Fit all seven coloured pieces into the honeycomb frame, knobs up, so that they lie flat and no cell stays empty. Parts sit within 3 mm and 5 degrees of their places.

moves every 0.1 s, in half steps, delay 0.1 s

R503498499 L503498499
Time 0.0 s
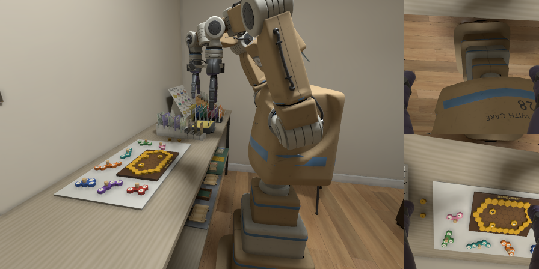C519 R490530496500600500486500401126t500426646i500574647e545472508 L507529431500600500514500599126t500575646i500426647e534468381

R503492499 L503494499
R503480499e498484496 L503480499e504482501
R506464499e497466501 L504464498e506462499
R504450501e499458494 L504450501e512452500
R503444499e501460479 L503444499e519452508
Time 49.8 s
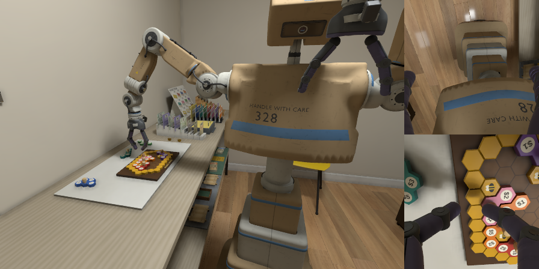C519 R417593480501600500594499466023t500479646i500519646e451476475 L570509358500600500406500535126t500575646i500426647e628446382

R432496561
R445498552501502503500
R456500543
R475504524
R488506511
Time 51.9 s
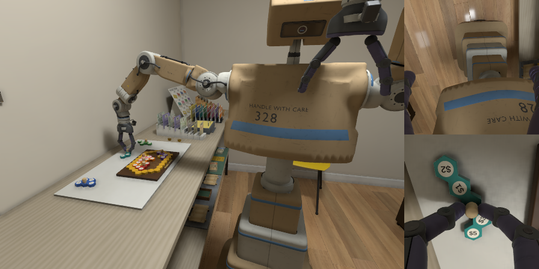C519 R398602496500600500593500464013t500485646i500514647e443495479 L570509358500600500406500535126t500575646i500426647e628446382

Rt500513495i500482492
R504488501
R507478497500502500500
R514456490500504500500
R528438480500508500500i500483492
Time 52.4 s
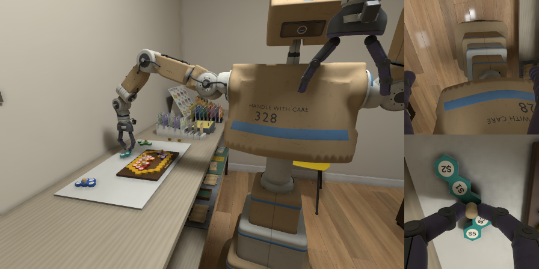C519 R398600495500600500593500463009t500487645i500512646e444493478 L570509358500600500406500535126t500575646i500426647e628446382

R548440462500514500500
R568456444498518499500
R581474431498522499500
R586490427498526499500
R591496423499526497500
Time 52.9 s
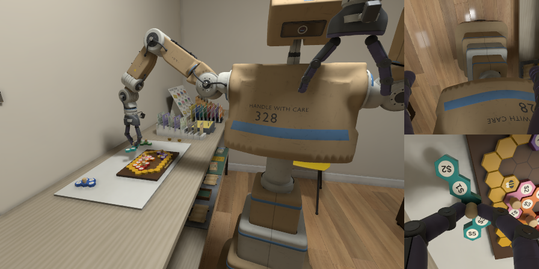C519 R414589481499600500586501449009t500487645i500512646e453476477 L570509358500600500406500535126t500575646i500426647e628446382

R592496421499526497500
R591496423498526499500
R585498429498524499500
R573498440499520497500e500490481
R555500452498516499500
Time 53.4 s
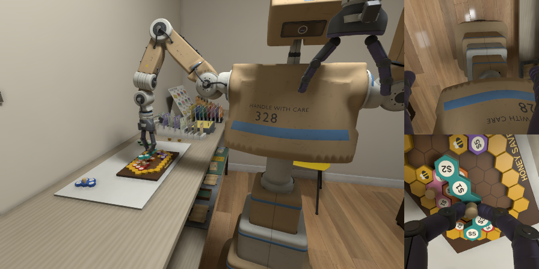C519 R438589461499600500571501430009t500487645i500512646e459468476 L570509358500600500406500535126t500575646i500426647e628446382

R535514472498510499500
R519528486
R508528495498502499500
R503520502
R503510502
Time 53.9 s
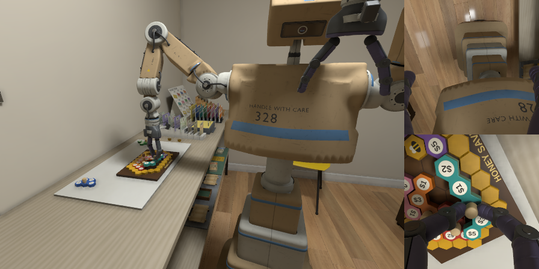C519 R444594455500600500566500425009t500487645i500512646e455471473 L570509358500600500406500535126t500575646i500426647e628446382

hold
hold
hold
R502498501502496501500
R503500499
R503506499500496500500
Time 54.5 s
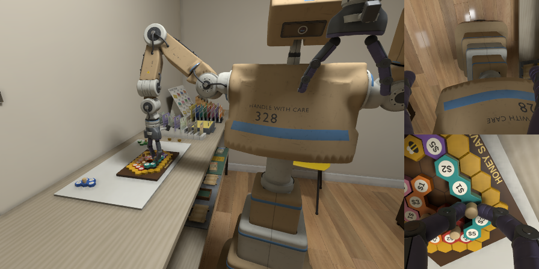C519 R444596455500600500567500426009t500487645i500512646e453473473 L570509358500600500406500535126t500575646i500426647e628446382

R502510501
R503512502
R503510502t500509497i500487495
R502506501t500503499i500495499
R502502501t500499500i500501500
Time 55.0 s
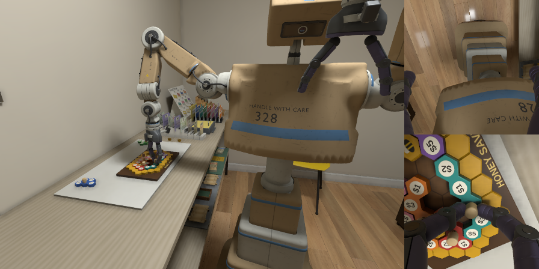C519 R444599455500600500568500427009t500486645i500512646e451476473 L570509358500600500406500535126t500575646i500426647e628446382

Rt500497500i500503500
Rt500495500i500504500
hold
Rt500498500i500503500
Rt500499500i500503500
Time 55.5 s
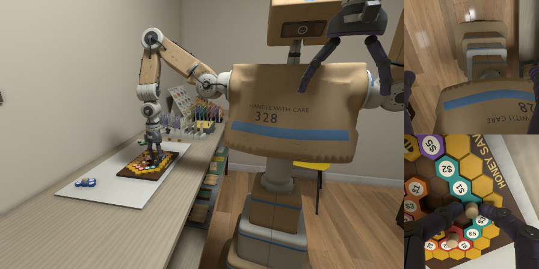C519 R444600455500600500568500427018t500482646i500516646e451476473 L570509358500600500406500535126t500575646i500426647e628446382

R503488499t500499500
R503478499
R498468499t500499500i500501500
R489464495502496501500
R469476485500492500500
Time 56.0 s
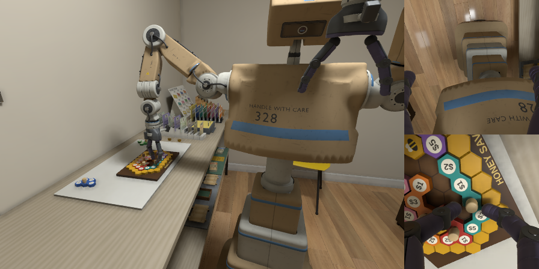C519 R444596455500600500568500427022t500480646i500519646e453473473 L570509358500600500406500535126t500575646i500426647e628446382

R446490472500488500500
R421496460500482500500
R405498452500478500500
R396498447500476500500
R395496446499474502500e460538452
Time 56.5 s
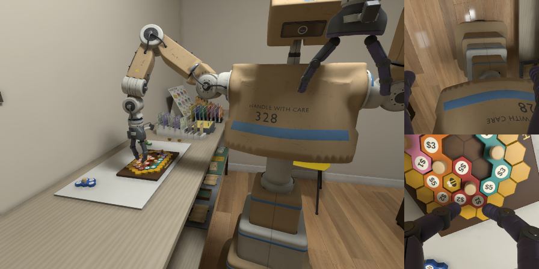C519 R426593446500600501578500437023t500480646i500520646e449475468 L570509358500600500406500535126t500575646i500426647e628446382

R393496445499474502500e461542443
R393496445499476502500e463548435
R395496446499476502500e467552426
R400496452499476502500e472554418
R413498458498480503500
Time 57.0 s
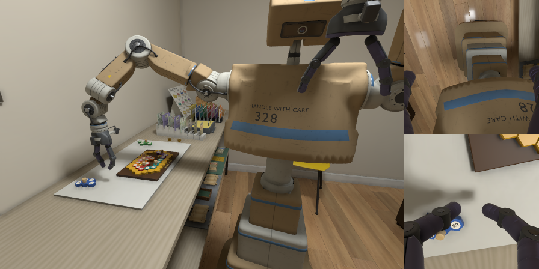C519 R397593431501600501590499457023t500480646i500520646e439487451 L570509358500600500406500535126t500575646i500426647e628446382

R432500465498484503500
R460502481499490504500
R482504491501494503500
R497502498
hold
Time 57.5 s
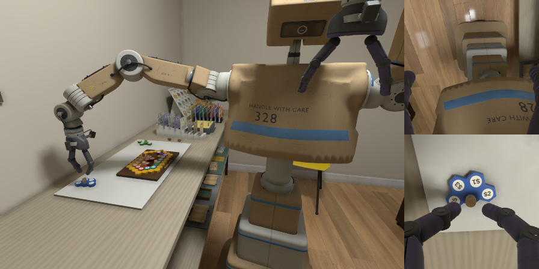C519 R381594423501600501595499469023t500480646i500520646e436499438 L570509358500600500406500535126t500575646i500426647e628446382

hold
R502496501499500502500
hold
R503504499
R504514498
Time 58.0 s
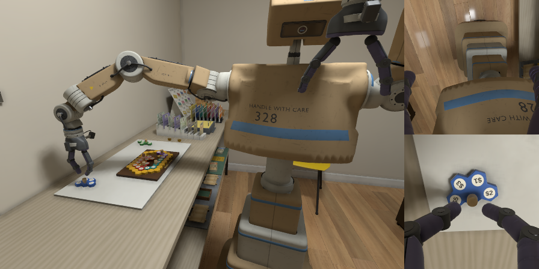C519 R381595423500600500595500469023t500480646i500520646e435499438 L570509358500600500406500535126t500575646i500426647e628446382

R504524498
R503530499499500502500t500504500i500495500
R503524499
R503512502t500504500
Rt500504500i500495500
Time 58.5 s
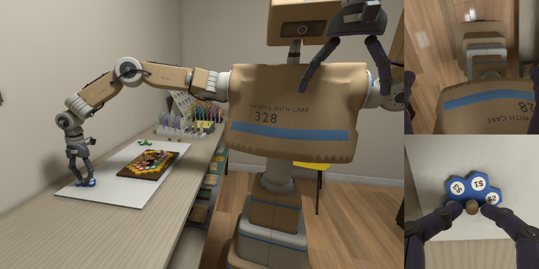C519 R381602422500600500595500469017t500483646i500517647e435504437 L570509358500600500406500535126t500575646i500426647e628446382

Rt500504500i500495500
Rt500504500i500495500
Rt500502499i500496498
Rt500507497i500489495
Rt500511495i500482491
